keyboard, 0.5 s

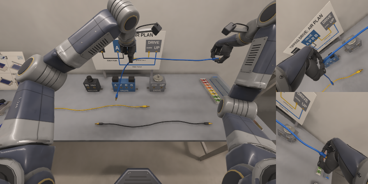R 385 249 455, 5 100 3, 0 -3 100, 2, tips 18 34 106, 18 58 107, 6 45 63, -10 43 56, -22 42 51. L -34 248 456, -5 100 3, 0 3 -100, 0, tips 17 -37 107, 19 -52 108, 6 -45 65, -10 -42 58, -22 -41 53. Base. Head 0 46. Camera 588, 0 72 69, 100 0 0

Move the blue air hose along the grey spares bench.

R> a30 f11 w4 x2 L> a30 f11 w4
